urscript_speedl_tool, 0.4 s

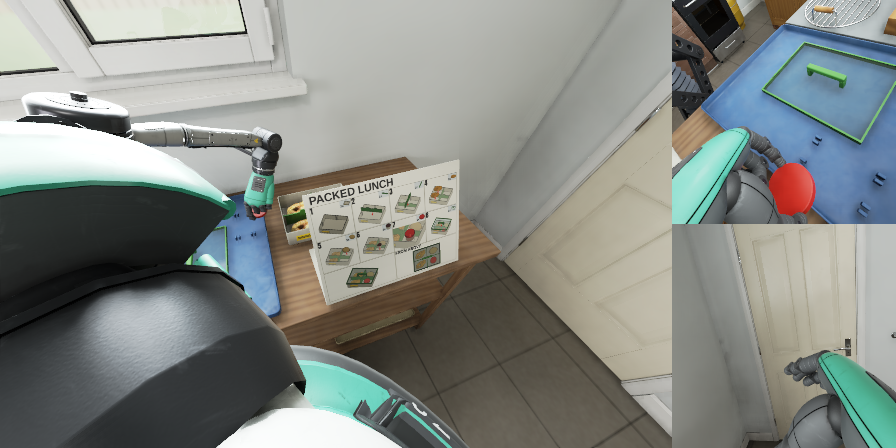R 424 78 175, 10 60 79, 95 -30 11, 96, tips 15 -12 123, 21 106 124, 4 106 125, -13 107 122, -28 104 102. L -253 494 506, -21 93 29, 15 -26 95, 36, tips 15 -12 124, 15 -81 126, 6 -45 63, -10 -43 56, -22 -42 51. Base. Head 40 48. Camera 1454, -1 75 66, 100 1 0

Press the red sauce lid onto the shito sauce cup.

speedl(in_tool([0.000, 0.000, 0.000, 0.00, 0.00, 0.00]), a=5) # right
rq_move(0) # right
set_thumb([0.000, 0.000, 0.000]) # right
set_index([0.000, 0.000, 0.000]) # right
set_middle([0.000, 0.000, 0.000]) # right
set_ring([0.000, 0.000, 0.000]) # right
set_little([0.000, 0.000, 0.000]) # right
speedl(in_tool([-0.115, 0.021, -0.021, 0.18, 0.00, -0.69]), a=5) # left
rq_move(200) # left
set_thumb([0.000, 0.000, 0.000]) # left
set_index([0.000, 0.000, 0.000]) # left
set_middle([0.000, 0.000, 0.000]) # left
set_ring([0.000, 0.000, 0.000]) # left
set_little([0.000, 0.000, 0.000]) # left
set_base([0.000, 0.000, 0.000])
set_head([0.00, 0.00])
